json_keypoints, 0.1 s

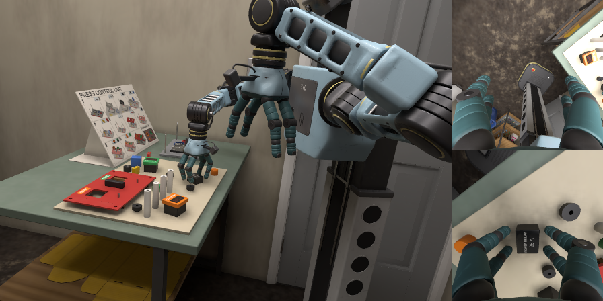R 386 -166 833, 0 0 -100, 75 66 0, 52, tips 19 -34 131, 19 34 131, -19 34 131, -19 -34 131. L 302 301 1091, 0 0 -100, 48 -88 0, 112, tips 19 66 131, 19 -66 131, -19 -66 131, -19 66 131. Base. Camera 456 878 1237, -15 -95 -28, -99 13 9
{"right": {"points": [385.8, -166.2, 952.6, 358.4, -189.5, 832.6, 412.8, -142.3, 832.6], "thumb": [18.6, -34.0, 131.1], "index": [18.6, 34.2, 131.0], "middle": [-18.6, 34.2, 131.1], "ring": [-18.6, -34.1, 131.4]}, "left": {"points": [301.6, 301.2, 1211.4, 332.9, 242.9, 1091.6, 270.2, 358.7, 1091.2], "thumb": [18.6, 66.1, 131.1], "index": [18.6, -66.1, 131.0], "middle": [-18.6, -66.1, 131.0], "ring": [-18.6, 66.1, 131.0]}, "base": [0.0, 0.0, 0.000]}

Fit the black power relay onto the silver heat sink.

{"right": {"points": [385.7, -166.3, 952.7, 360.3, -187.8, 832.6, 410.8, -144.0, 832.7], "thumb": [18.6, -28.0, 131.1], "index": [18.6, 28.2, 131.0], "middle": [-18.6, 28.3, 131.1], "ring": [-18.6, -28.3, 131.4]}, "left": {"points": [301.6, 301.4, 1211.2, 332.9, 243.1, 1091.4, 270.2, 358.9, 1091.1]}, "base": [0.1, 0.0, 0.000]}
